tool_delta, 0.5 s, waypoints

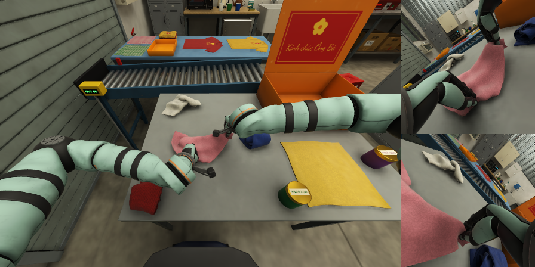R 107 420 353, 0 100 5, 0 -5 100, 0, tips 11 30 104, 18 42 105, 4 44 107. L -19 457 258, 22 96 18, 14 16 -98, 0, tips 12 -30 105, 18 -41 105, 4 -43 106. Base. Head 0 36. Camera 475, 0 77 64, 100 0 0

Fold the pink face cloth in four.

R500500500500500500499t508540475i498476484m501482489 L499497503500500500500t507457473i496527483m500514491
